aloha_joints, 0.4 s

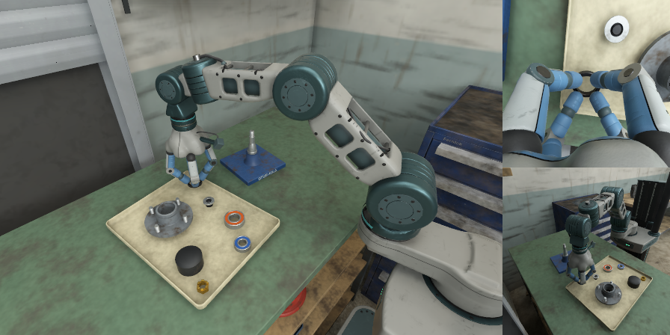R joints -9 -8 42 62 -1 76 -41, 688 180 47, 0 0 -100, 50 87 0, 21, tips 0 -20 155, 21 0 156, 0 20 156, -20 0 156. Torso joints 521. Base. Camera 156 502 525, 56 -58 -60, -73 -68 -2
[-0.165, -0.147, 0.730, 1.090, -0.017, 1.320, -0.724, 0.13, 0.000, -0.020, 0.155, 0.021, 0.000, 0.156, 0.000, 0.020, 0.156, -0.020, 0.000, 0.156, 0.521, 0.000, 0.000, 0.000]

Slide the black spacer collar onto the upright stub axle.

[-0.096, -0.122, 0.584, 1.102, -0.037, 1.457, -0.796, 0.04, 0.000, -0.011, 0.151, 0.002, 0.000, 0.146, 0.000, 0.001, 0.146, -0.002, 0.000, 0.146, 0.521, 0.000, 0.000, 0.000]
